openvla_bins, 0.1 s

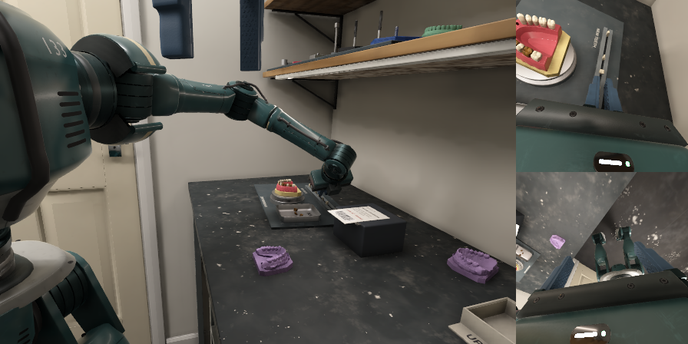R -30 -102 253, -1 97 25, -38 23 -89, 110. L 203 60 934, -1 44 90, 98 -16 9, 10. Base. Camera 340, 1 -97 -25

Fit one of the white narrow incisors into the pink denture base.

128 128 128 128 128 128 255 128 129 128 128 128 128 23 128 128 128
